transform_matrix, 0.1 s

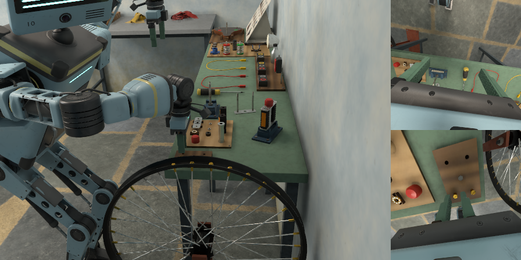R 560 -137 861, -1 0 -100, 6 -100 0, 22. L 381 287 1100, 0 0 -100, 0 100 0, 110. Base. Camera 827 -1119 1462, -19 86 -47, 98 19 -5
right matrix: 0.998 0.057 -0.015 0.560 0.057 -0.998 0.001 -0.137 -0.015 -0.002 -1.000 0.861; gripper: 0.022
left matrix: -1.000 0.000 0.000 0.381 0.000 1.000 0.000 0.287 0.000 0.000 -1.000 1.100; gripper: 0.110
base: 0.000 0.000 0.000

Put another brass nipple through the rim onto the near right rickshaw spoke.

right matrix: 0.998 0.057 -0.014 0.560 0.057 -0.998 0.001 -0.136 -0.014 -0.002 -1.000 0.856
